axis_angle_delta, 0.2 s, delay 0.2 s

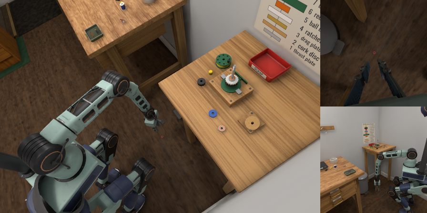R 446 3 208, 0 0 -100, -93 -37 0, 30. Base. Camera 187 -513 1479, 27 40 -87, 56 -80 -19

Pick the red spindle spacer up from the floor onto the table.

position: -0.1 0.0 -3.8
base: 0.0 0.0 0.0
